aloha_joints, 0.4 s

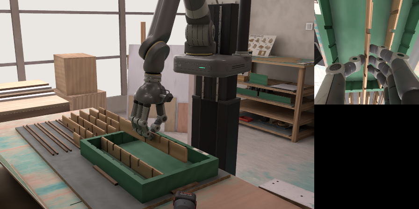R joints -24 39 -6 111 -4 30 19, 564 154 130, 8 -2 -100, 98 -19 9, 3, tips 0 -14 175, 30 12 178, 0 12 177, -30 12 178. Torso joints 867. Base. Camera 1335 906 502, -71 -66 -25, -68 73 0
[-0.413, 0.689, -0.113, 1.934, -0.068, 0.521, 0.334, 0.02, 0.000, -0.014, 0.175, 0.030, 0.012, 0.178, 0.000, 0.012, 0.177, -0.030, 0.012, 0.178, 0.867, 0.000, 0.000, 0.000]

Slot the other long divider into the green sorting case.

[-0.412, 0.692, -0.110, 1.959, -0.050, 0.459, 0.351, 0.00, 0.000, 0.012, 0.161, 0.030, -0.001, 0.172, 0.000, -0.001, 0.172, -0.030, -0.002, 0.172, 0.867, 0.000, 0.000, 0.000]
